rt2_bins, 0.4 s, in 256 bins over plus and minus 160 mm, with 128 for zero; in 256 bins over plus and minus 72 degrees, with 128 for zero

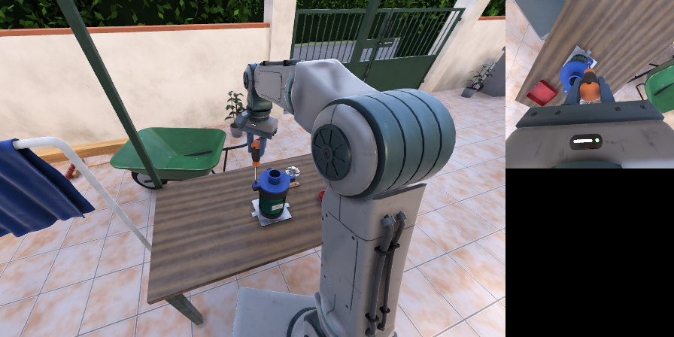R 498 207 384, 0 3 -100, 36 93 3, 31. Base. Head 7 42. Camera 6 160 751, 73 9 -67, 12 -99 0

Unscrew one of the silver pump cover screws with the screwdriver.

0 129 124 128 127 128 220 204 128 128 128 128 128
